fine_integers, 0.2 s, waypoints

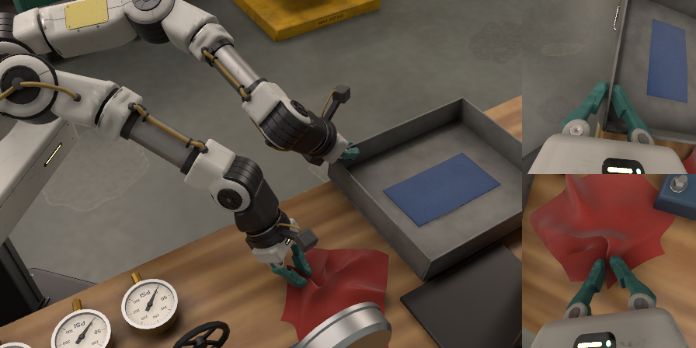R 648 -21 17, 55 -13 -82, -20 -98 2, 4. L 680 246 51, 52 53 -67, 71 -70 0, 3. Camera 710 -485 757, -18 65 -73, 96 26 0
64820,-2068,1694,29119,-2868,9066,384,68013,24576,5116,-24104,-10067,-10726,338

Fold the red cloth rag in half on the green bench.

64474,-758,1672,29361,-2805,9093,0,67969,24748,5132,-24133,-10095,-10728,0
